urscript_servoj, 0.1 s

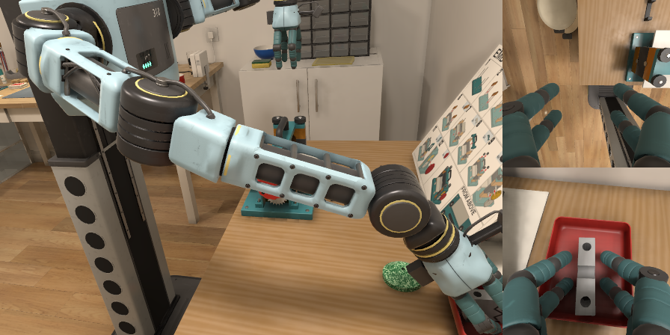R joints 72 32 -94 39 -88 30 -91, 734 -337 831, 64 8 -77, 13 -99 0, 31, tips 19 -24 131, 19 24 131, -19 25 131, -19 -24 131. L joints 97 68 -81 126 -79 100 -31, 374 237 1041, 0 0 -100, -1 -100 0, 61, tips 19 38 131, 19 -39 131, -19 -39 131, -19 39 131. Torso joints 693. Base. Camera 546 -757 1257, -26 85 -46, 96 24 -10
servoj([1.2653, 0.5670, -1.6480, 0.6752, -1.5316, 0.5165, -1.5956]) # right
rq_move(183) # right
set_thumb([0.019, -0.024, 0.131]) # right
set_index([0.019, 0.024, 0.131]) # right
set_middle([-0.019, 0.025, 0.131]) # right
set_ring([-0.019, -0.024, 0.131]) # right
servoj([1.6955, 1.1914, -1.4223, 2.2077, -1.3720, 1.7529, -0.5386]) # left
rq_move(116) # left
set_thumb([0.019, 0.038, 0.131]) # left
set_index([0.019, -0.039, 0.131]) # left
set_middle([-0.019, -0.039, 0.131]) # left
set_ring([-0.019, 0.039, 0.131]) # left
set_torso([0.693])
set_base([0.000, 0.000, 0.0000])

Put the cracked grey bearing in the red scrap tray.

servoj([1.3201, 0.6173, -1.6736, 0.7674, -1.5743, 0.5494, -1.5193]) # right
rq_move(182) # right
set_index([0.019, 0.024, 0.130]) # right
set_thumb([0.019, 0.039, 0.131]) # left
set_base([0.000, 0.000, 0.0003])
